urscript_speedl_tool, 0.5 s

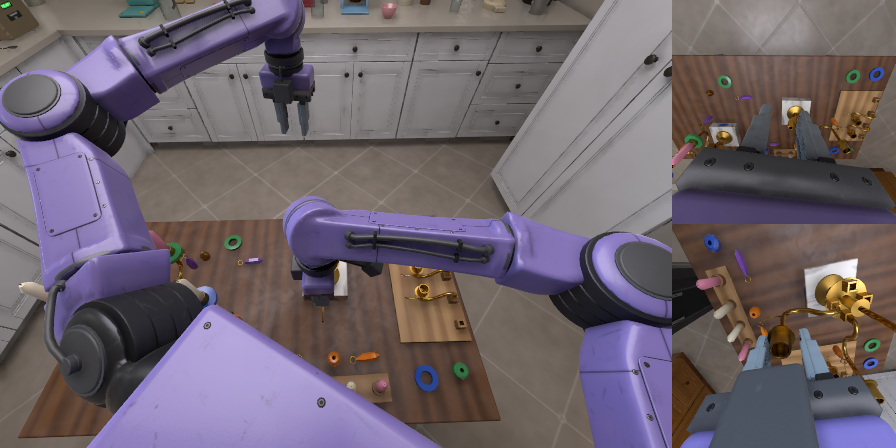R -28 491 194, 0 100 0, -1 0 100, 41. L -92 341 514, 0 100 -1, 99 0 -15, 35. Base. Head 29 54. Camera 747, 0 81 58, 100 0 0

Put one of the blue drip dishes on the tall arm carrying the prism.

speedl(in_tool([-0.002, 0.000, -0.054, 0.00, 0.00, -0.01]), a=5) # right
rq_move(144) # right
speedl(in_tool([0.000, 0.000, 0.000, 0.00, 0.00, 0.00]), a=5) # left
rq_move(159) # left
set_base([0.000, 0.000, 0.000])
set_head([0.00, 0.00])
